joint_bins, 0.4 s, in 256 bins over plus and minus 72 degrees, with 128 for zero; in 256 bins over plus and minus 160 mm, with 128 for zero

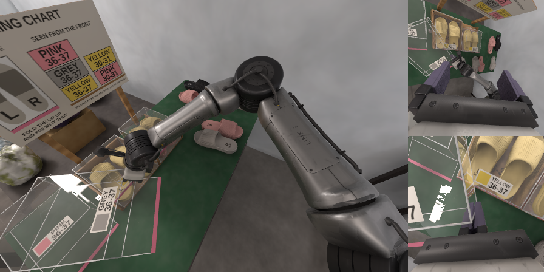R joints 106 18 -115 103 -92 42 26, 525 36 192, 24 41 -88, 87 -50 0, 2. L joints 129 38 -76 87 104 -91 86, 505 168 654, 55 -33 -76, 30 -77 56, 94. Torso joints 261. Base. Head -36 52. Camera 221 -44 660, 50 -36 -79, -59 -81 0

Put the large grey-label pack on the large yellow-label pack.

132 139 119 130 109 135 176 0 128 128 128 128 128 128 128 255 128 128 128 128 128 128
